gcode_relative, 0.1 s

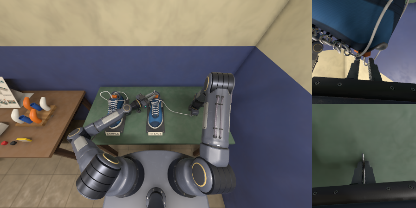R 504 -306 12, 0 0 -100, -99 15 0, 4. L 575 24 191, 62 -79 -1, 79 62 0, 19. Base. Head 0 54. Camera 47 0 802, 59 0 -81, 0 -100 0

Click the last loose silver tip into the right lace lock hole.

T1 G91 G1 X0.0 Y0.0 Z0.0 A0.0 B0.0 C0.0 S0.0
T2 G91 G1 X-1.0 Y2.1 Z0.3 A0.0 B0.0 C0.0 S33.0
